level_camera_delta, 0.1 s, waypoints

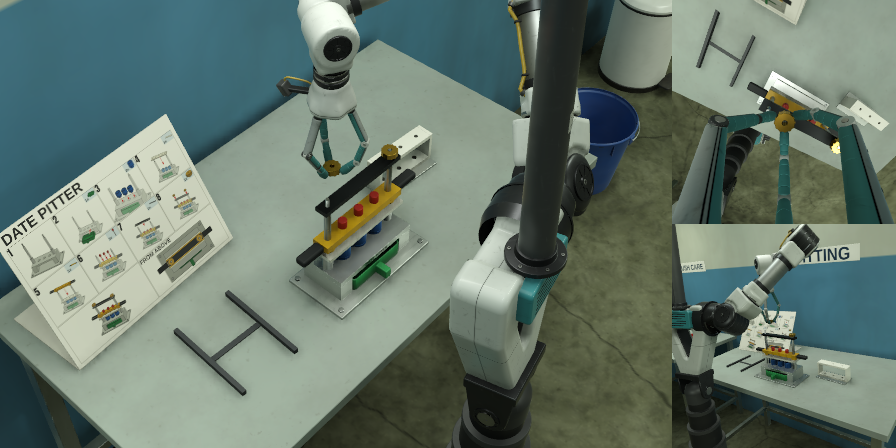R -8 1201 1245, 0 100 1, 68 -1 73, 27, tips 0 -19 199, 18 11 199, -17 10 199. Base. Camera 1503, 0 74 68, 100 0 0

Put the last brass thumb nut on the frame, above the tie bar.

R491499471499499501485t500508498i488493496m510495497 B500500500
